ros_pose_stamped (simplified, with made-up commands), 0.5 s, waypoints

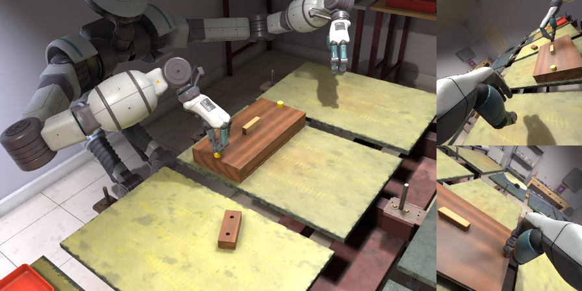R 744 -164 92, 0 0 -100, 100 1 0, 0, tips 19 52 152, 29 62 154, 6 59 151. L 845 388 139, 15 -21 -97, -55 79 -26, 38, tips 21 -29 153, 30 -87 155, 6 -87 155. Base. Camera 1456 -950 863, -54 60 -59, 77 63 -7
right_pose: {position: {x: 0.7440, y: -0.1637, z: 0.0920}, orientation: {x: 0.705, y: 0.710, z: 0.001, w: 0.001}}
right_gripper: {position: 0.0000}
right_thumb: {thumb_x: 0.0188, thumb_y: 0.0519, thumb_z: 0.1521}
right_index: {index_x: 0.0294, index_y: 0.0620, index_z: 0.1542}
right_middle: {middle_x: 0.0060, middle_y: 0.0591, middle_z: 0.1511}
left_pose: {position: {x: 0.8452, y: 0.3880, z: 0.1392}, orientation: {x: -0.298, y: 0.946, z: -0.124, w: 0.041}}
left_gripper: {position: 0.0378}
left_thumb: {thumb_x: 0.0208, thumb_y: -0.0290, thumb_z: 0.1529}
left_index: {index_x: 0.0298, index_y: -0.0873, index_z: 0.1549}
left_middle: {middle_x: 0.0055, middle_y: -0.0872, middle_z: 0.1548}
base: {forward: 0.0000, left: 0.0000, turn_left: 0.000}

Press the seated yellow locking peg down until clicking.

right_pose: {position: {x: 0.7454, y: -0.1658, z: 0.1248}, orientation: {x: 0.705, y: 0.709, z: 0.003, w: 0.000}}
right_thumb: {thumb_x: 0.0245, thumb_y: 0.0737, thumb_z: 0.1435}
right_index: {index_x: 0.0288, index_y: 0.0504, index_z: 0.1491}
right_middle: {middle_x: 0.0062, middle_y: 0.0560, middle_z: 0.1505}
left_pose: {position: {x: 0.8462, y: 0.3874, z: 0.1388}, orientation: {x: -0.298, y: 0.946, z: -0.124, w: 0.041}}
left_thumb: {thumb_x: 0.0210, thumb_y: -0.0287, thumb_z: 0.1537}
left_index: {index_x: 0.0298, index_y: -0.0874, index_z: 0.1549}
left_middle: {middle_x: 0.0056, middle_y: -0.0878, middle_z: 0.1547}
